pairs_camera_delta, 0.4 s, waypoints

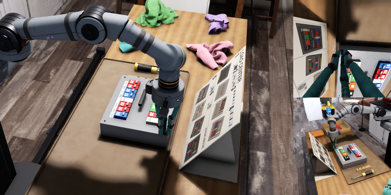R 61 109 1288, -3 76 65, -84 34 -43, 16. Base. Camera 1837, 3 -76 -65

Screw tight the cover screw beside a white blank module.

position x=-1 y=+1 z=+0 rotation rx=-0.1 ry=+0.2 rz=+0.3 grip=-16 | base forward=+0 left=+0 turn_left=+0.0
